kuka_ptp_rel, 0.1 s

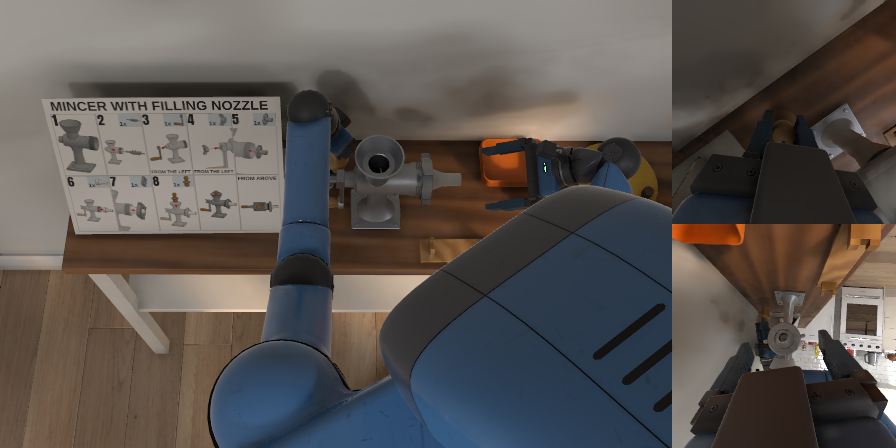R joints 28 9 97 60 -105 82, 506 -231 160, 28 79 -54, -95 17 -25, 94. L joints -13 37 56 14 -79 -45, 674 19 86, 18 -29 -94, -84 -54 0, 32. Torso joints 696. Base. Camera -56 197 1424, 39 -9 -92, -21 -98 1

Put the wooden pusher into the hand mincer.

L: PTP_REL {A1 0.00, A2 0.09, A3 2.80, A4 -0.08, A5 -2.80, A6 0.70}
L: GRIP(0.0)
